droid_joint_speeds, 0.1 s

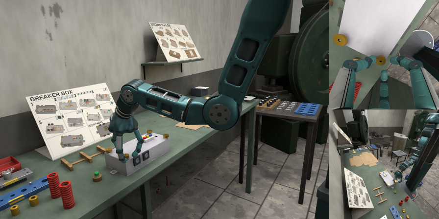R joints -28 13 94 -11 -68 -164, 476 192 83, 0 0 -100, -98 -22 0, 38, tips 0 -30 154, 22 13 152, -23 13 152. Torso joints 824. Base. Camera -164 500 433, 77 -58 -27, -62 -79 -6

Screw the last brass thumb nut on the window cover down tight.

[0.15, -0.32, 0.44, 0.10, -0.09, -0.17, 0.76, 0.000, -0.001, -0.009, 0.000, 0.000, 0.000, 0.000, 0.000, 0.000, 0.000, 0.000, 0.000, 0.00]
